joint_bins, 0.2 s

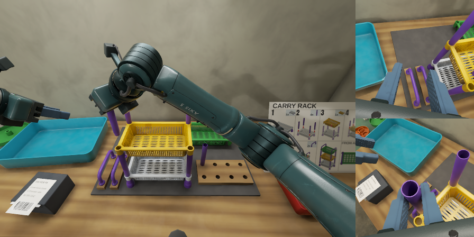R joints 74 -4 -57 93 -132 81 28, 470 191 1134, 44 61 -65, 81 -59 -1, 19. L joints 60 89 -47 119 -89 55 7, 476 343 1108, 67 -31 -68, -42 -91 0, 37. Torso joints 409. Base. Head 0 36. Camera 117 0 1352, 81 0 -59, 0 -100 0

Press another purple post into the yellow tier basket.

126 129 126 134 126 130 132 22 128 128 128 128 128 128 128 85 128 128 128 128 128 128
